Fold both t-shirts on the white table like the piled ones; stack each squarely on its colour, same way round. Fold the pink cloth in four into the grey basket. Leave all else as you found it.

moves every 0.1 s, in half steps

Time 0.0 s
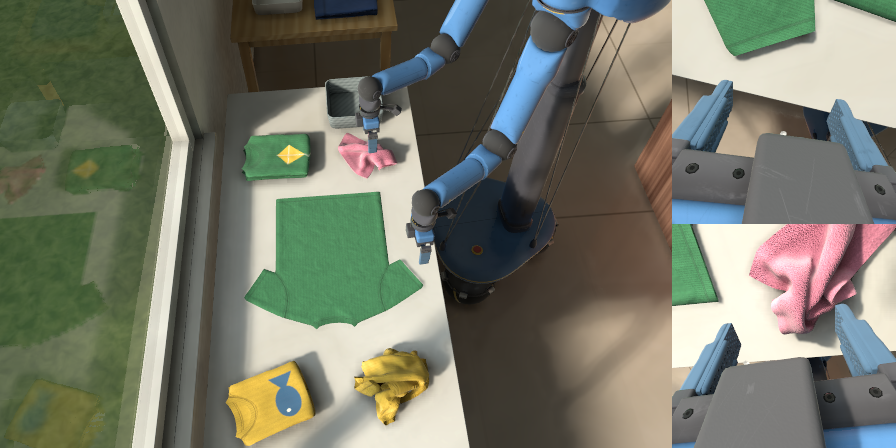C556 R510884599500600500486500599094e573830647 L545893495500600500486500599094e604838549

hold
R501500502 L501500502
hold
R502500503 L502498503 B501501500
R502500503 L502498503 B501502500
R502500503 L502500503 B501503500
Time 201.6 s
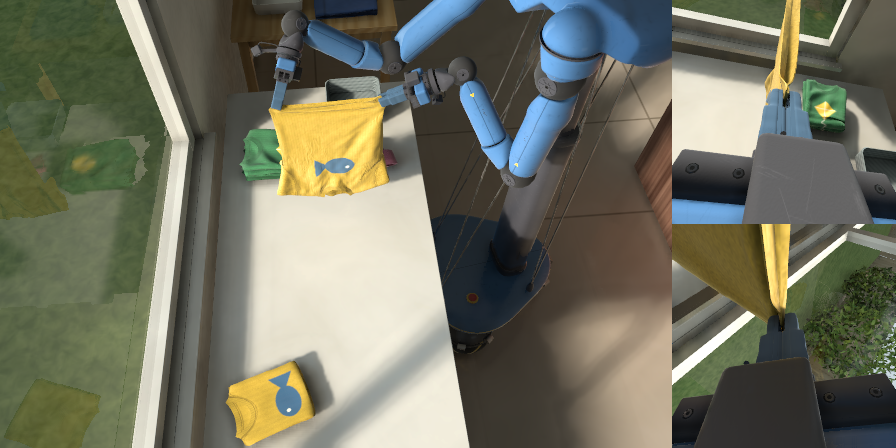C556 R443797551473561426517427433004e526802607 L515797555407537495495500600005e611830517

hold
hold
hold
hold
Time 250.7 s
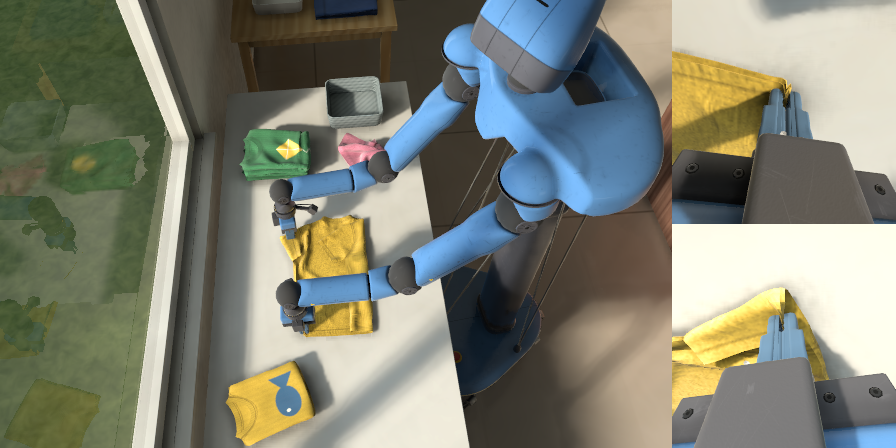C556 R442918525501600496482504598003e519855545 L456919441508600501401508494005e530849447

hold
hold
R502490499500502500500 L504502500
R503478498501504502500 L504498500
R505472497501506502500 L504494500
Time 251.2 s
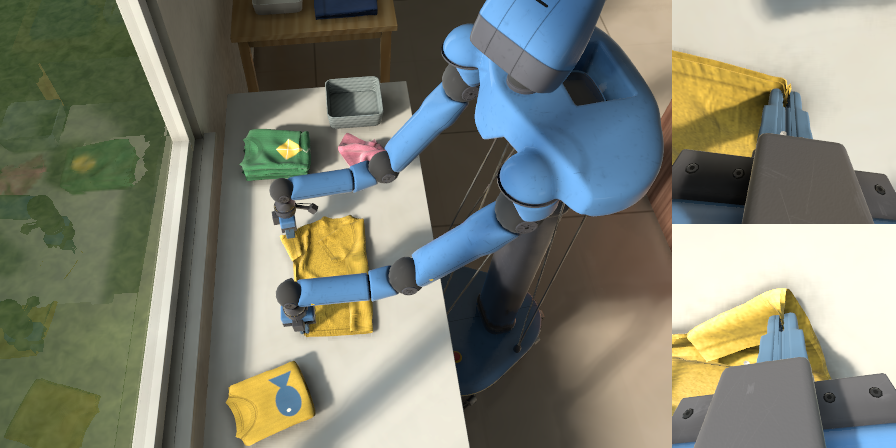C556 R442915525500600497483503599003e520856545 L456919441509600501401509494005e530849447

R505470497501508502500 L504488500498500501500
R507468496503508501500 L504486500
R511466496504508502500 L503486501
R516466495502508503500 L503484501
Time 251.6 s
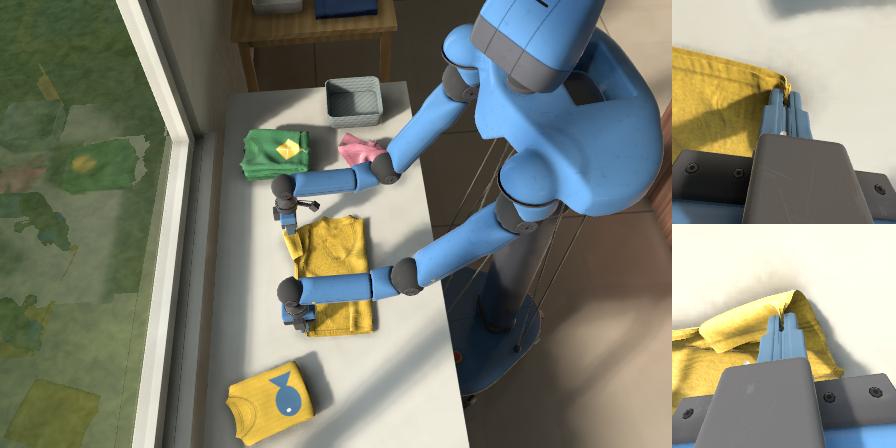C556 R443908524498600498489501599003e522857544 L457916441508600500401508494005e531850447

R518466494501508502500 L504484500
R520464495500510504500 L507486500501500502500
R526466494500514507500 L509486499
R537466492500516507500 L513486499499500503500
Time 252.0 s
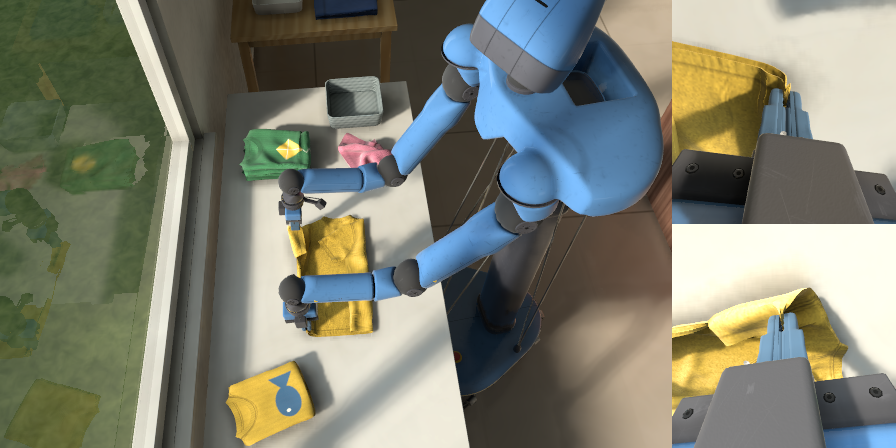C556 R448901523494600499497501600003e527860544 L458913441507600501400508494005e533852447

R545464490498516508500 L516484500
R554466489496518509500 L522488501499500503500
R559472491498518508500 L523490503
R560484492499518505500 L524494502499500503500
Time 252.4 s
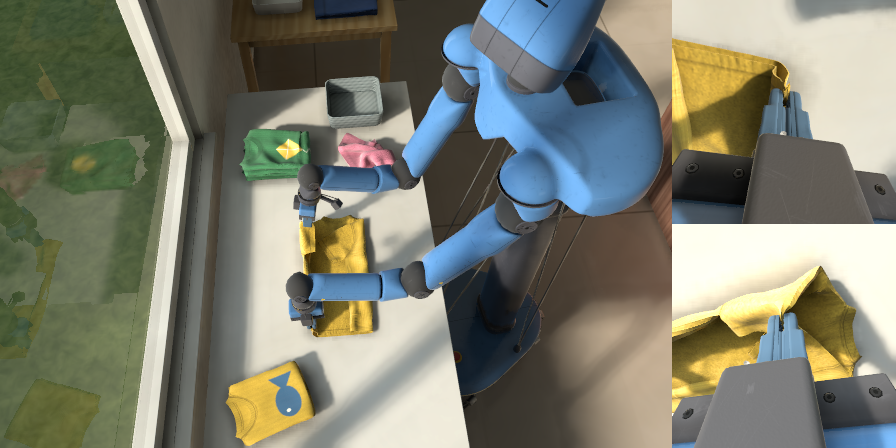C556 R460893521487599498510503599003e537865545 L462910441505600500400505494005e539856447

R559496493498516504500 L523496500
R561506494497516499500 L524500502499500503500
R564512495498516497500 L524502502500500504500
R562518496498516497500 L523504500
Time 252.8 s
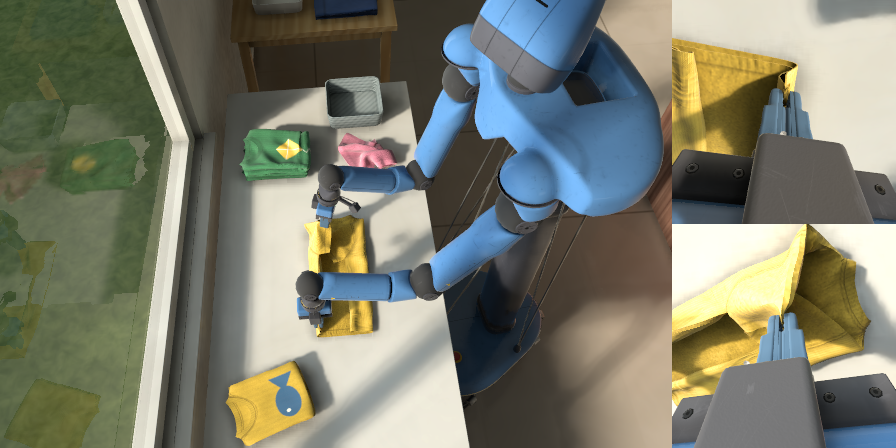C556 R473894519486599498523505597003e549869548 L467910442502600500400502494005e545860448

R560520495498516497500 L522504501501500502500
R554522496498514497500 L519506500
R543524498500514496500 L516506500499500503500
R536526498499512494500 L516508500
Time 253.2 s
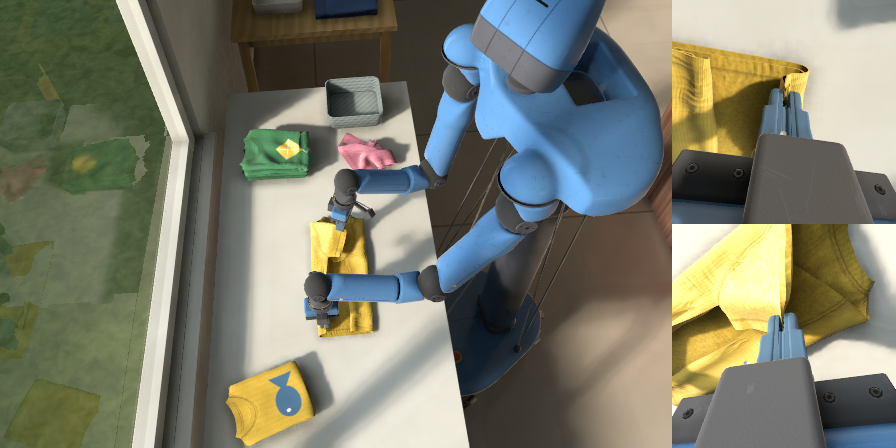C556 R484898519488599498533506594003e558872551 L471911442501600500400501494005e550863448

R534528499500510493500 L513508502
R530530499500510493500 L512510500
R525532499499510494500 L510510501
R521532499499508494500 L510510501
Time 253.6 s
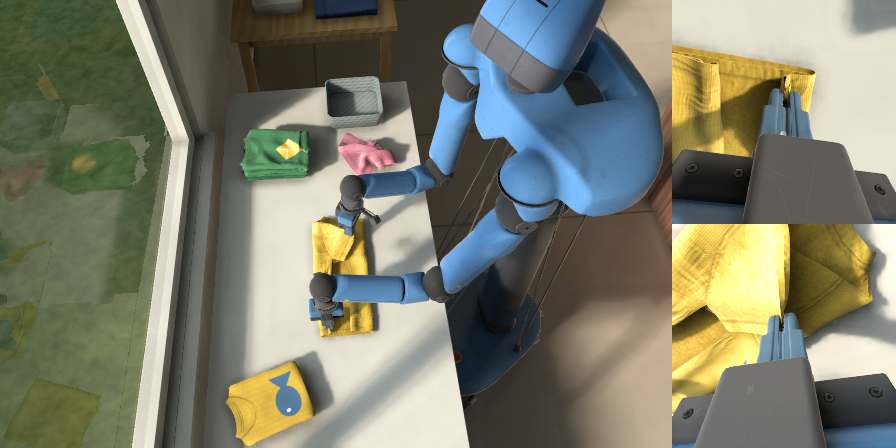C556 R491906518493600499542504591003e563872553 L474913442500600500400500494005e553865448

R518530499500506496500 L507508500
R516528500500506496500 L507508500
R512524500501506497500 L505508501
R505514501 L503506501
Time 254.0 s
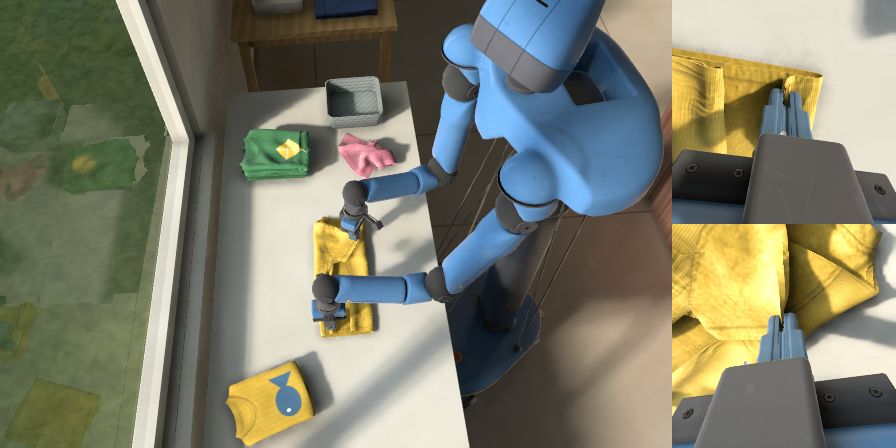C556 R495912518496600499546502589003e566872554 L476915442500600500400500494005e555865448

hold
R500500500
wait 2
R500500500500500500508 L500498500500500500507
R500500500500500500520 L500496500500500500519
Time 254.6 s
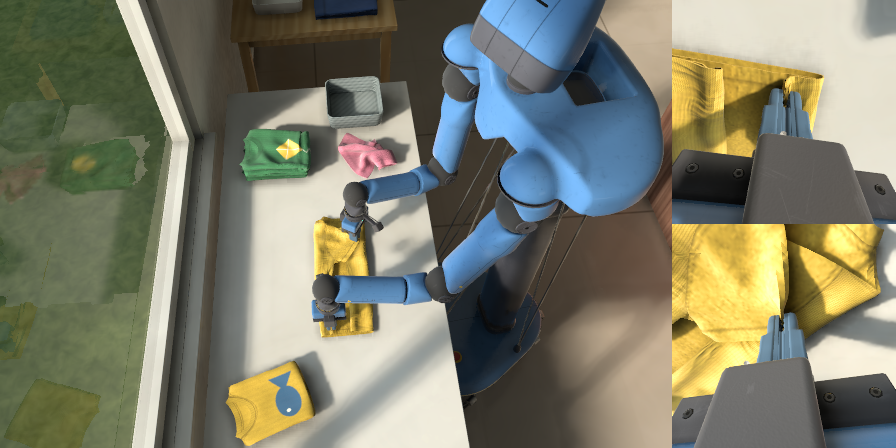C556 R495913518496600500546502589003e566873554 L476915442501600500400501494006e555865448

R500502500 L502496499
R500502500500500500531 L502496499500500500524
L503498501
L504498500
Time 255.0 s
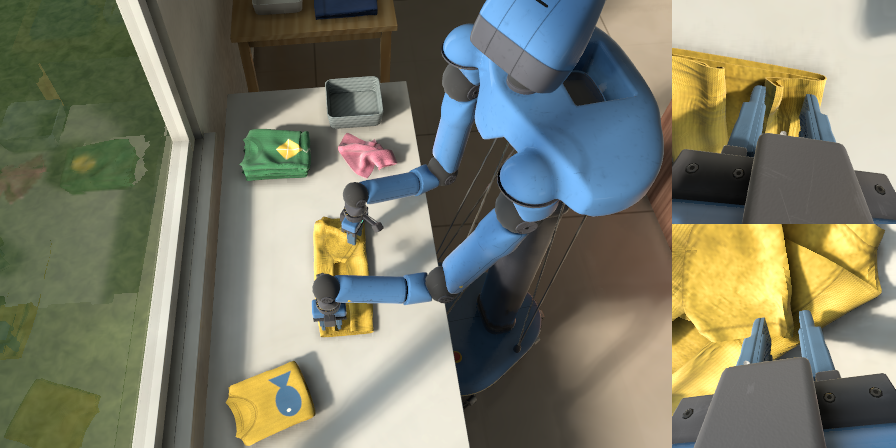C556 R495913518496600500546502589034e566873554 L476915442500600500400500494036e555865448

R502500503 L510498501
R505500509 L514500501
R509500516 L524500502
R513500522 L533500501
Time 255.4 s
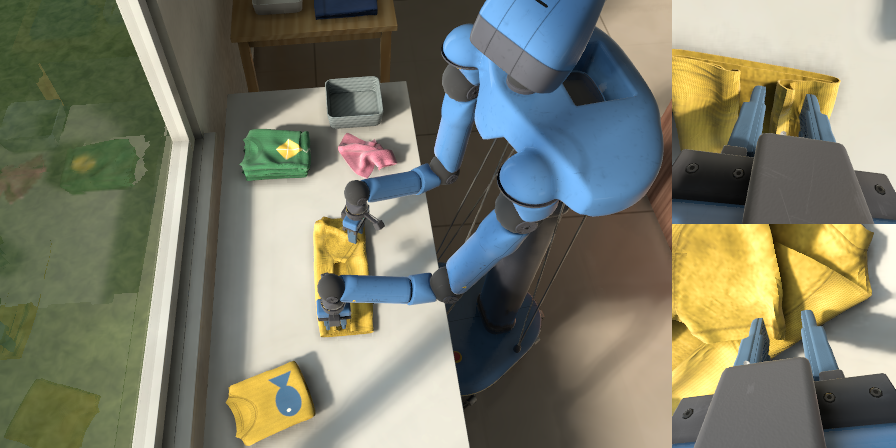C556 R496913520496600500546502589034e568873555 L479915442501600500400501494036e558867449

R514500527 L540498502
R515500529 L543500502
R510500517 L527500503
hold
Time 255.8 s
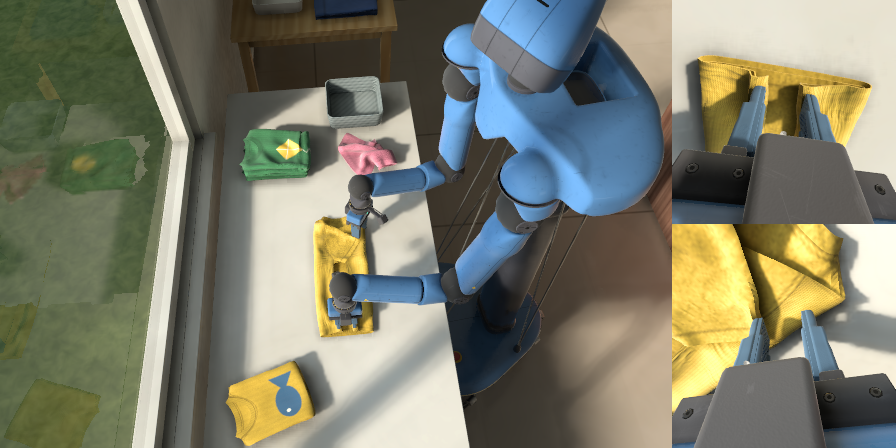C556 R499913525496600499546502589034e572873557 L487915443500600500400500494036e566869449

hold
hold
hold
hold
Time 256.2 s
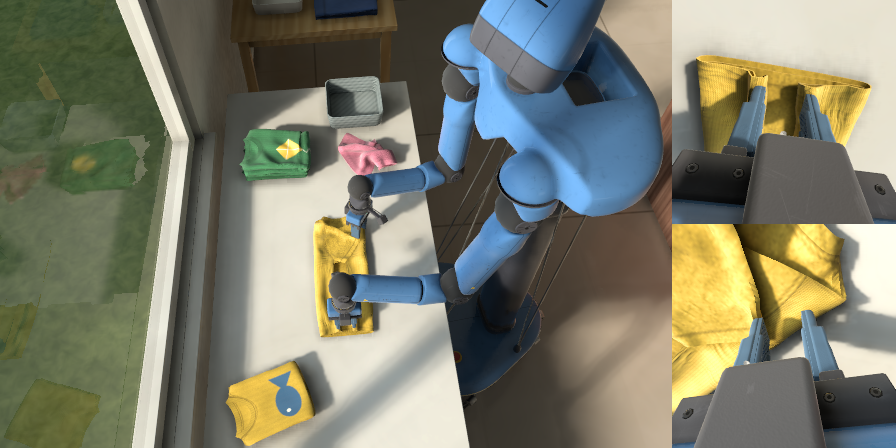C556 R498913525496600500546502589034e572873557 L487915443501600500400501494036e565869449

R501482497499490503503 L504486500499508503500
R501468495499480505505 L507474500500518504503
R502464492500478507500 L507472500499522505500
R501468490500476507506 L507474500499522505504
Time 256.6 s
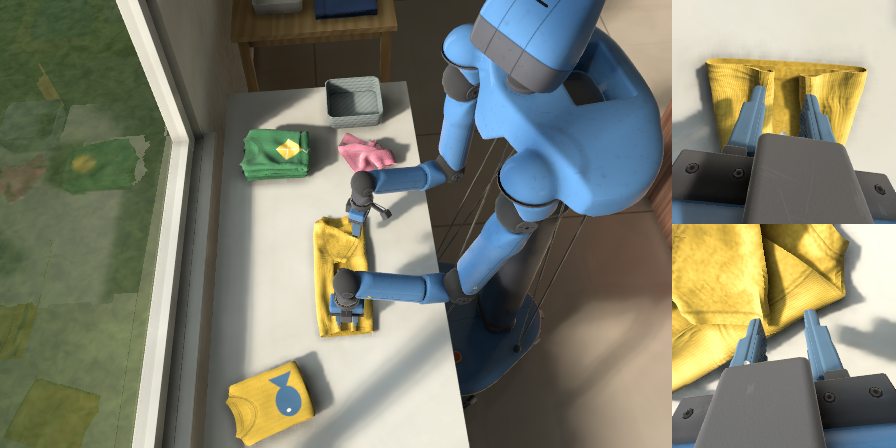C556 R499907524492600498533504594040e572873557 L488910443497600499400497507038e567870449

R499476491500474507500 L509480499499524505500
R499482491500472504500 L509486499498526504500
R498486489503468505500 L507490500498528504500
R497488488503464505500 L507492500498530504500
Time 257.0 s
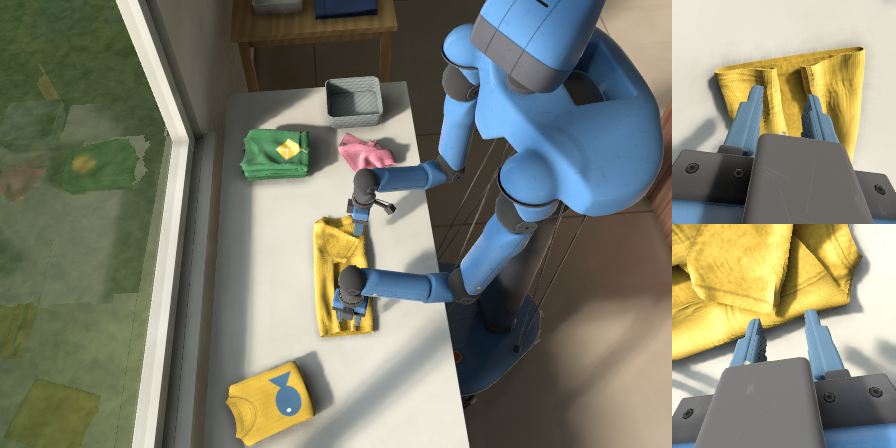C556 R498903522488599497511504599040e572873557 L490907443493600499404494527040e570870450

R495490487505464504500 L509492499498530504500
R493490488505464504500 L511492498497530502500
R493490488505464504500 L509492499497530502500
R492490486503464505500 L509492499498530504500
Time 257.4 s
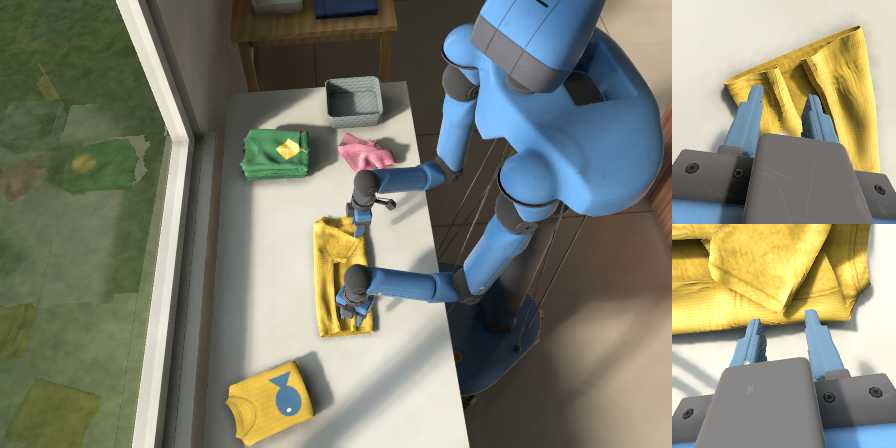C556 R497901519486599497483500598040e570873556 L492905443491600498413493549040e573871450

R489492486503466505500 L509494499498530504500
R487492487506466506500 L511494498497530502500
R486492485506464506500 L510494497497532502500
R485492483503464505500 L510494497498532504500
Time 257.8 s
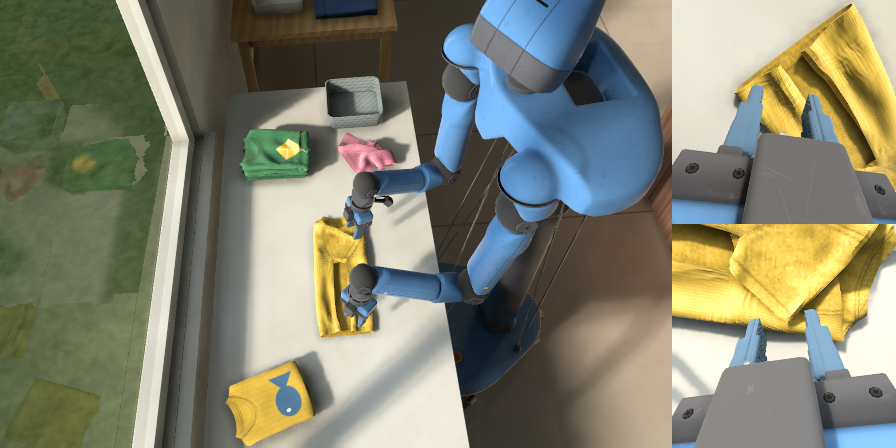C556 R494899516483598496457496590040e568873555 L494904442488599498428492568040e576872450

R483494482503464505500 L511494498498530504500
R481494483503464505500 L509496499498530504500
R481494483505464504500 L509496499498530504500
R480494482505464504500 L511496498497530502500
